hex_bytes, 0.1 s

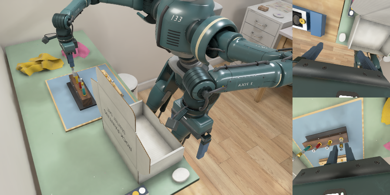R -351 650 961, -1 100 0, -49 0 87, 23. L 128 552 431, 0 100 0, -52 0 85, 110. Base. Camera 801, 1 67 74, 100 -2 0

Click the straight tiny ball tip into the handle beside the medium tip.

7B88067F0800800800BEB800800800800800800000800800800
